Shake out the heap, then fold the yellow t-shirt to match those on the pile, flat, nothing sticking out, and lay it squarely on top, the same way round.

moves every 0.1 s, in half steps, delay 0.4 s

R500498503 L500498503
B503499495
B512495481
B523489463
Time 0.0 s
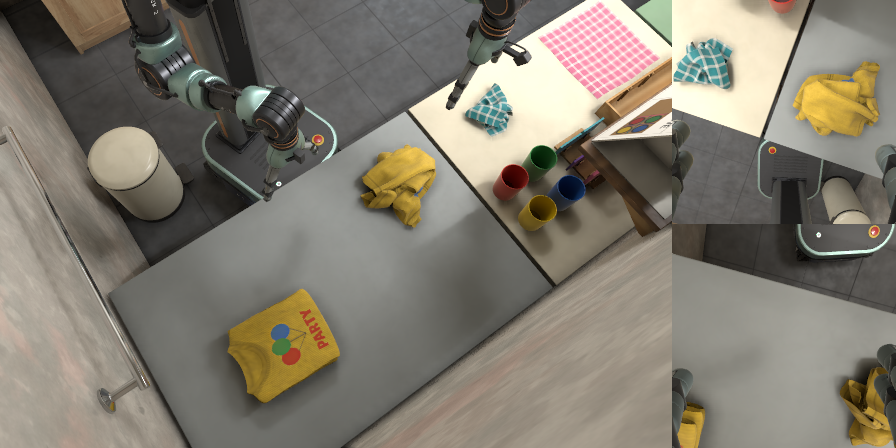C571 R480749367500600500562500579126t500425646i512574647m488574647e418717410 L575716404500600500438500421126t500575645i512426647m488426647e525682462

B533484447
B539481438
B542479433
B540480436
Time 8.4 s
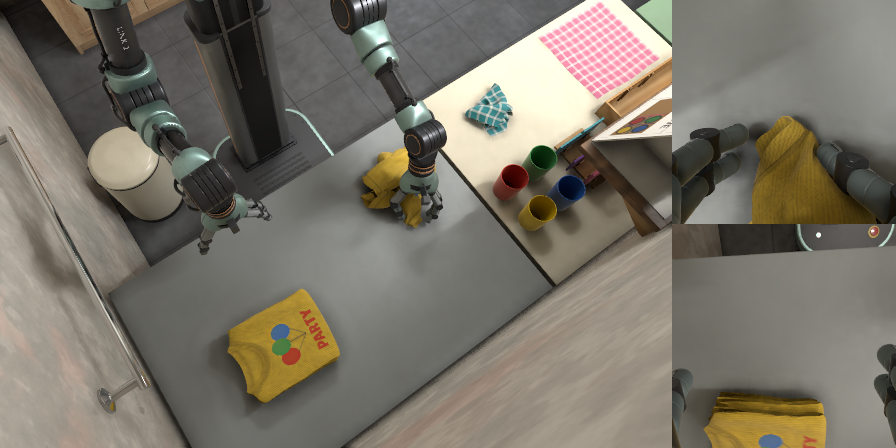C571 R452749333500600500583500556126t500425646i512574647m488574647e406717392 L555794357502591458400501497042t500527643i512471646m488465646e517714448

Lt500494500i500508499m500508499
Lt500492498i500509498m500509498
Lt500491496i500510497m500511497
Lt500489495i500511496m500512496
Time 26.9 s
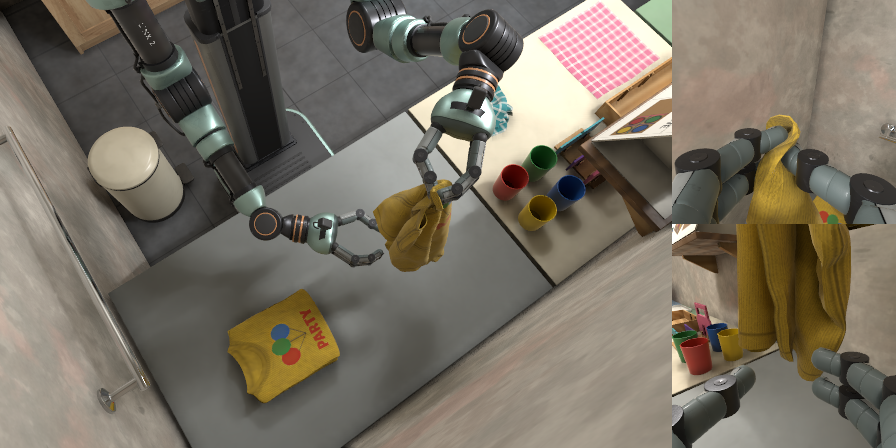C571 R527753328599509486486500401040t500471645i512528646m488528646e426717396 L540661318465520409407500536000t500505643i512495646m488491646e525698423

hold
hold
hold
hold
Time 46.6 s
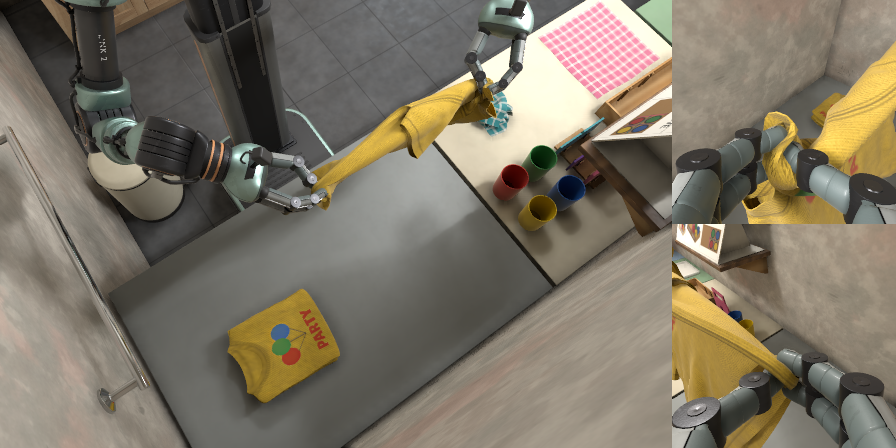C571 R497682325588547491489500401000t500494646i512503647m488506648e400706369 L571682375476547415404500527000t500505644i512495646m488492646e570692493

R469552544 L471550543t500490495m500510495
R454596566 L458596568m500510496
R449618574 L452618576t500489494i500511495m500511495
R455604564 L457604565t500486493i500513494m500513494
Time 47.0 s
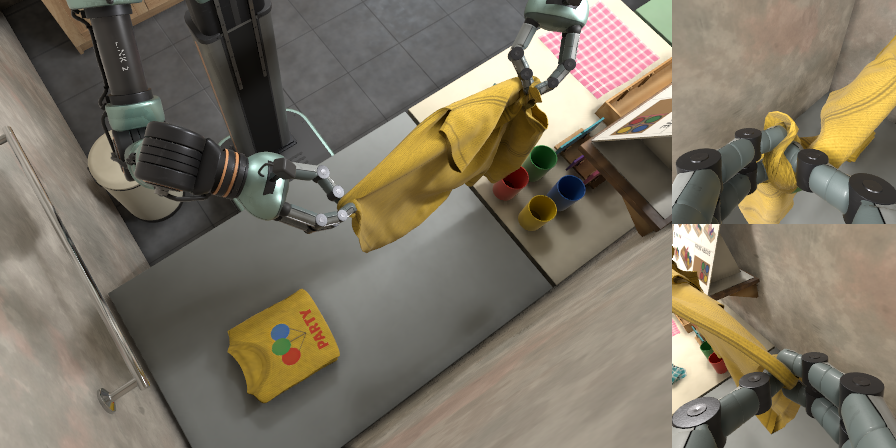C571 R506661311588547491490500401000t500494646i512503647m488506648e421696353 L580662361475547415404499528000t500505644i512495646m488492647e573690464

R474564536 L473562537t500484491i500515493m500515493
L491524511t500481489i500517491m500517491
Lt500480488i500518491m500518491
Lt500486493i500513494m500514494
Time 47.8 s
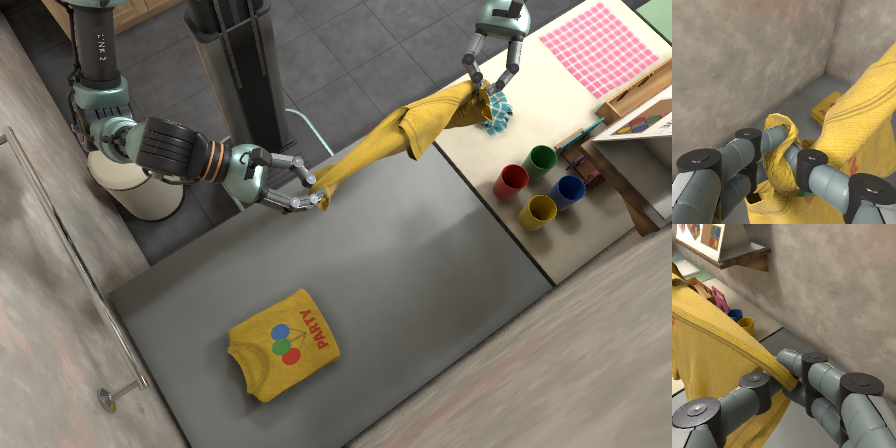C571 R496686327588547491489500401000t500494646i512503647m488506648e396707372 L570686377476547415404500527000t500505644i512495646m488492647e569691498

R496500499 L498498503m500510496
R496500499
L498498503
Lt500490495
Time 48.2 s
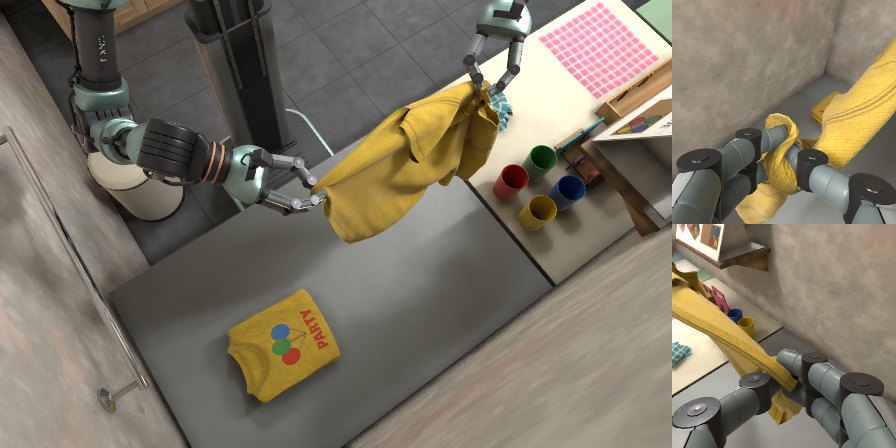C571 R496686327588547491490500401000t500494646i512503647m488506648e396707372 L570686377476547415404500528000t500505644i512495646m488492647e569690498

hold
hold
hold
hold
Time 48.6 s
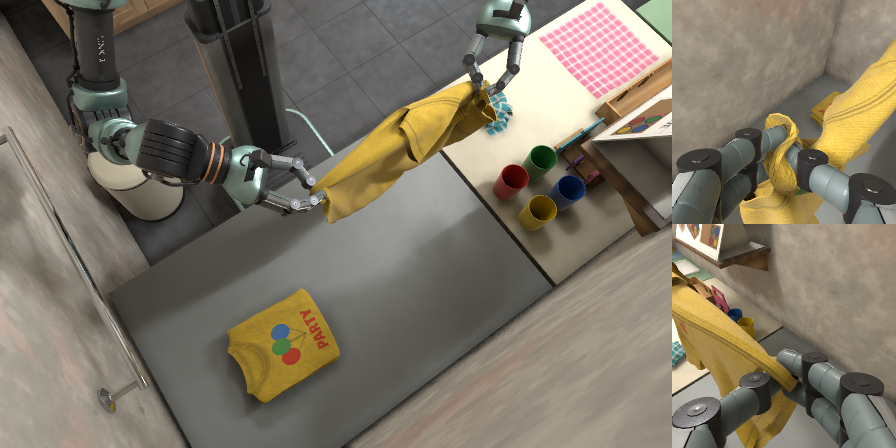C571 R496686327588547491489500401000t500494646i512503647m488506648e395707372 L570686377476547415404500528000t500505644i512495646m488492647e570690499

hold
hold
hold
hold
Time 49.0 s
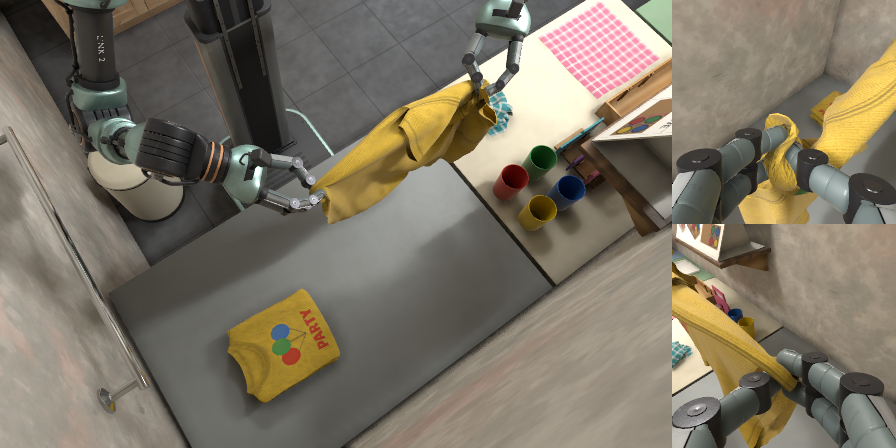C571 R495686327588547491490500401000t500494646i512503647m488506648e395707372 L570686377476547415404500528000t500505644i512495646m488492647e570690499

hold
hold
hold
hold
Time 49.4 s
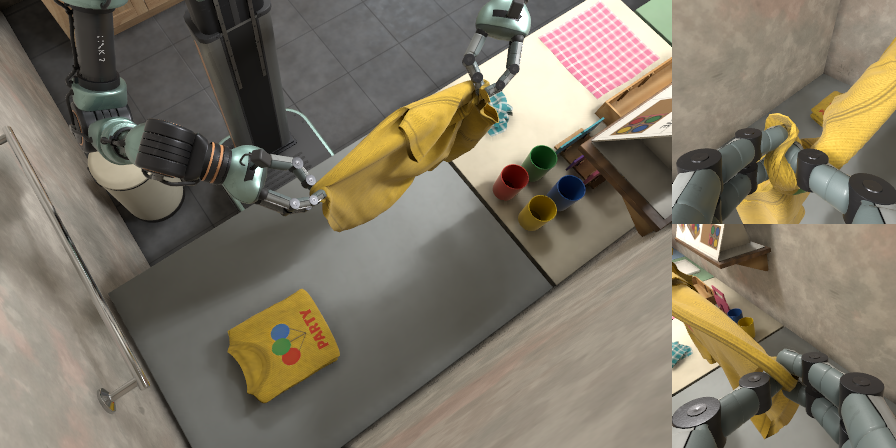C571 R496686327588547491490500401000t500494646i512503647m488506648e395707372 L570686377476547415404500528000t500505644i512495646m488492647e570690499

hold
hold
hold
hold
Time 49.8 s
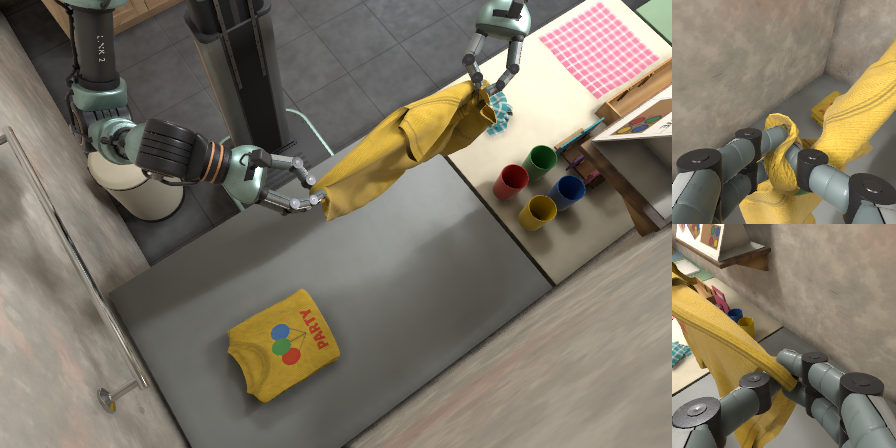C571 R496686327588547491490500401000t500494646i512503647m488506648e395707372 L570686377476547415404500528000t500505644i512495646m488492647e570690499

hold
hold
hold
hold
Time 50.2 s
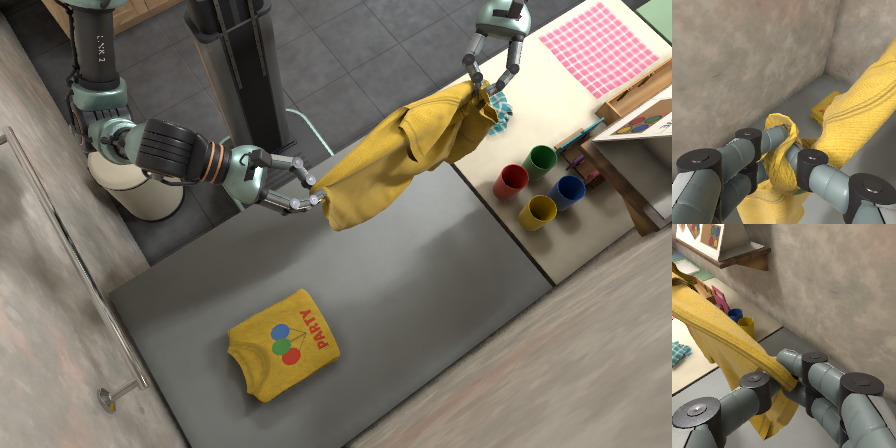C571 R496686327588547491490500401000t500494646i512503647m488506648e395707372 L570686377476547415404500528000t500505644i512495646m488492647e570690499

hold
hold
hold
hold
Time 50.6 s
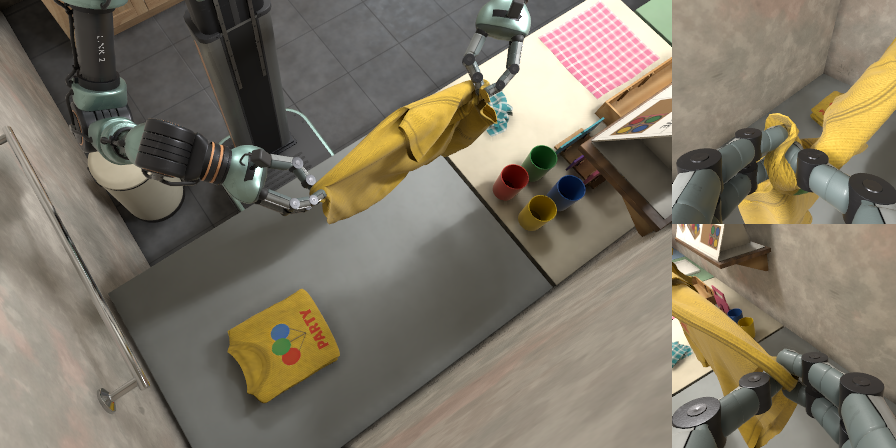C571 R496686327588547491490500401000t500494646i512503647m488506648e395707372 L570686377476547415404500528000t500505644i512495646m488492647e570690499

hold
hold
hold
hold
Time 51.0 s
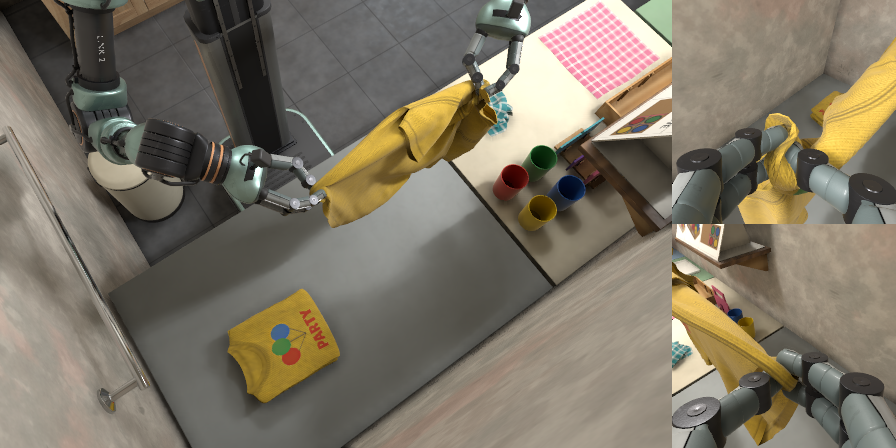C571 R496686327588547491490500401000t500494646i512503647m488506648e395707372 L570686377476547415404500528000t500505644i512495646m488492647e570690499

hold
hold
hold
hold
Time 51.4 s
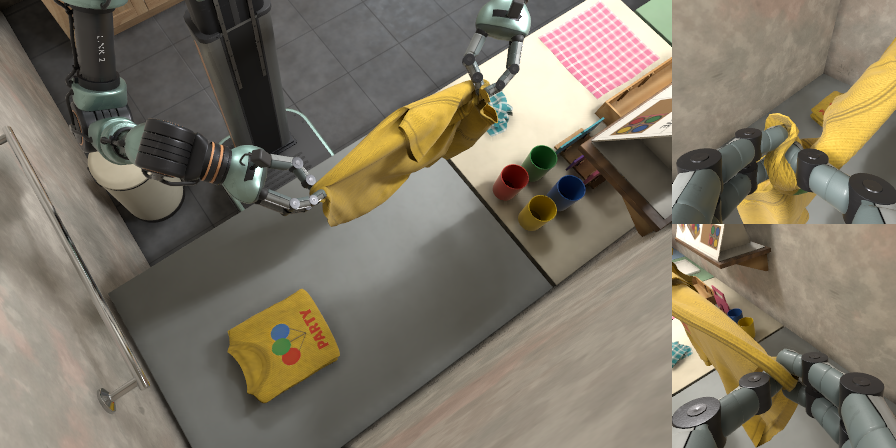C571 R496686327588547491490500401000t500494646i512503647m488506648e395707372 L570686377476547415404500528000t500505644i512495646m488492647e570690499

hold
hold
hold
R494498498 L504498479498496499500
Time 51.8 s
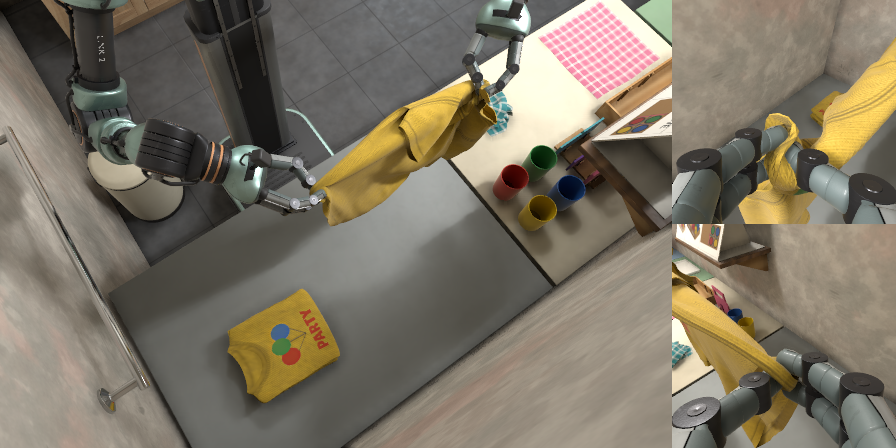C571 R496686327588547491490500401000t500494646i512503647m488506648e395707372 L570686377476547415404500528000t500505644i512495646m488492647e570690499

R491498492 L511498457496492499500
R491498485 L514498442494488501500
R494498479 L514500442496488499500
R497498479 L514500442496488499500
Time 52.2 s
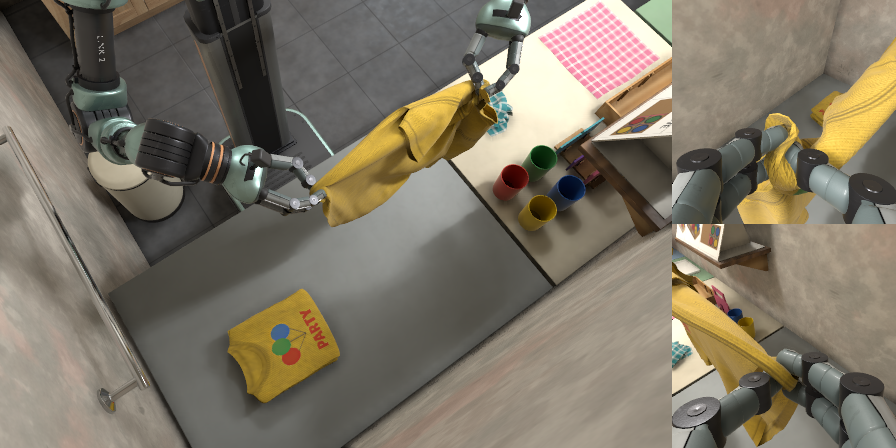C571 R496686327588547491490500401000t500494646i512503647m488506648e395707372 L570686377476547415404500527000t500505644i512495646m488492647e570690499

R498500477 L516498443496488499500
R500500474 L515500445494486501500
R503500471 L516500443494486501500
R504500469 L516502443496488499500
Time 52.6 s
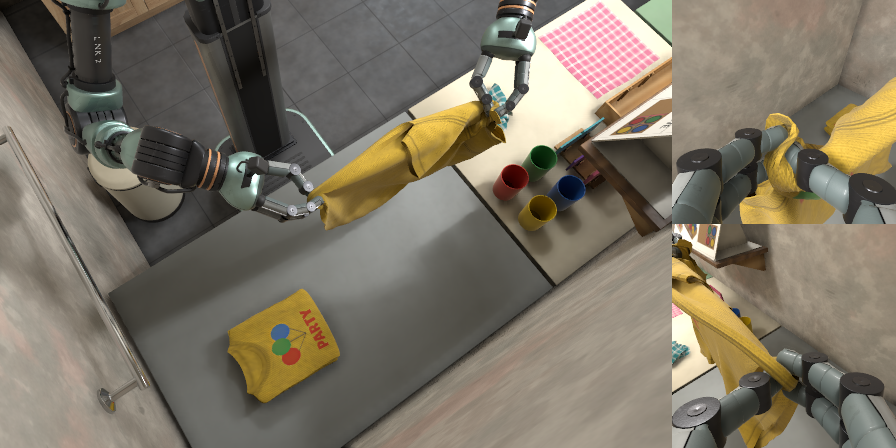C571 R495686324588547491490500401000t500494646i512503647m488506648e393705370 L573686365482544412402500520000t500505644i512495646m488492647e562701483

R505500467 L517500442496488499500
R505502467 L518502440494486501500
R506500466 L520502441494486501500
R509504458 L519504438496490499500
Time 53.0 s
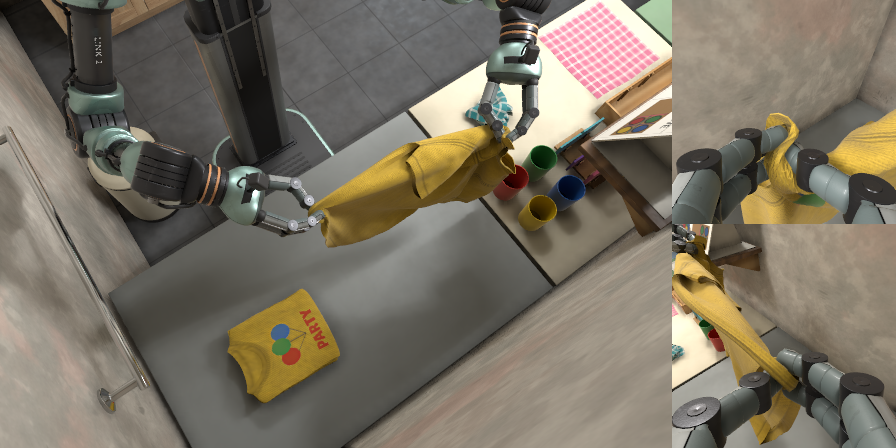C571 R495686318588547491490500401000t500494646i512503647m488506648e395704367 L577687353490540409401500511000t500505644i512495646m488492647e553707467

R513508448 L522508433496492499500
R520516437 L525516426496492499500
R525522426 L527522422496492499500t500489495i500510496m500511495
R528528418 L529528421496492499500t500486493i500512494m500513494
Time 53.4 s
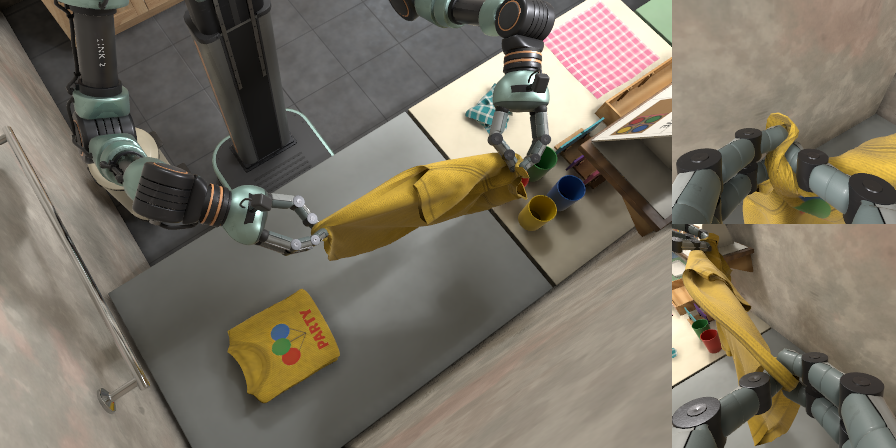C571 R497687310588547491490500401000t500494646i512503647m488506648e399703364 L581688340498538407400500502000t500505644i512495646m488492647e547707453

R530530419 L528532425497492498500t500484491i500515493m500515492
R527534427 L524534434496492499500t500481489i500517491m500517491
R525536437 L519536446496492499500t500479487i500518490m500519490
R516538453 L514538461496492499500t500477486i500520489m500521489
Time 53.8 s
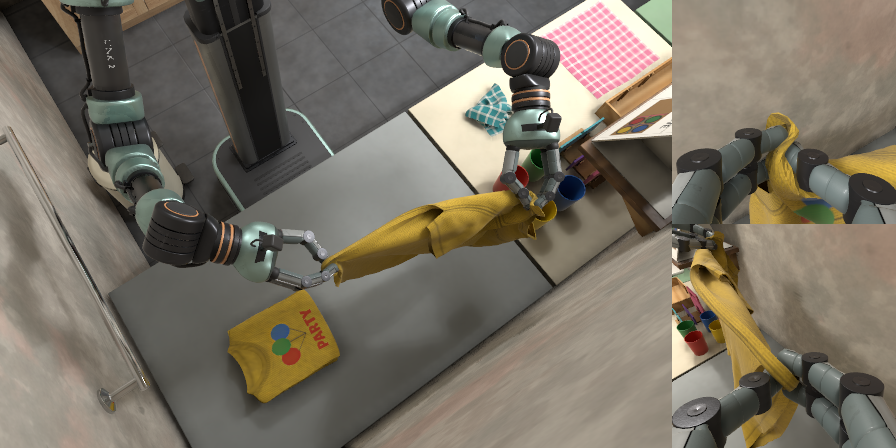C571 R501691296588547491490500400000t500494646i512503647m488506648e408701360 L586691324502535406400500498000t500505644i512495646m488492647e544703440

R511538469 L509540475496494499500
R502542489 L504542493498496499500t500479487i500518490m500519490
R498544506501500503500 L499544509503498499500t500485492i500514494m500514493
R493552517499498504500 L494552520t500490495i500509496m500510495
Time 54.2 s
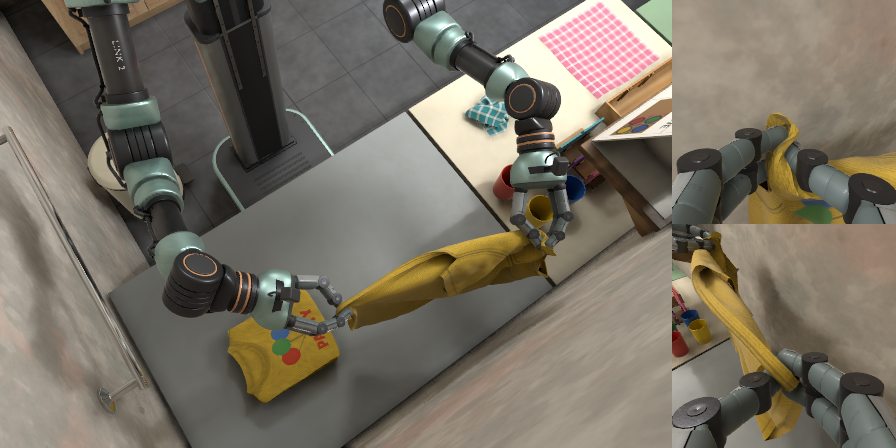C571 R507699280588547492490500400000t500494646i512503647m488506648e419696354 L591699310507532406400500492000t500505644i512495646m488492647e543698431

R492556523499496504500 L493556524
R491556528 L492558526502500501500
R490556529501498503500 L491556528504500501500
R490554529499496504500 L489554531507502500500
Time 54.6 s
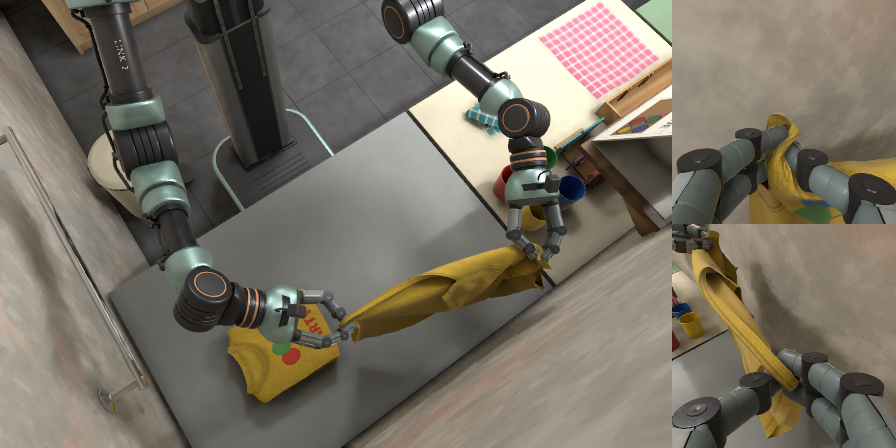C571 R507708278587548492490500400000t500494646i512503647m488506648e421696353 L592709308510532406400500490000t500505644i512495646m488492647e542697429

R489554531500494507500 L488552533507506500500
R487554534500496507500 L487552537507508500500
R485556541501496506500 L487556542507508500500
R484556547501496506500 L486558546507508500500
